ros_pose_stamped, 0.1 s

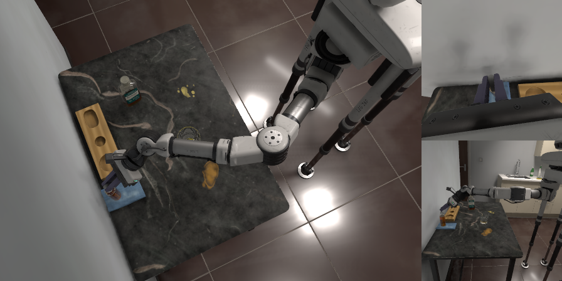R 1034 -73 898, 79 1 -61, 1 -100 -1, 12. Base. Camera 926 329 2102, -20 -27 -94, -84 55 2
pose: {position: {x: 1.0343, y: -0.0730, z: 0.8982}, orientation: {x: -0.897, y: 0.000, z: -0.442, w: 0.006}}
gripper: {position: 0.0121}
base: {forward: 0.0000, left: 0.0000, turn_left: 0.000}

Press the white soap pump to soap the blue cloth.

pose: {position: {x: 1.0343, y: -0.0730, z: 0.8832}, orientation: {x: -0.897, y: 0.000, z: -0.442, w: 0.006}}
gripper: {position: 0.0005}
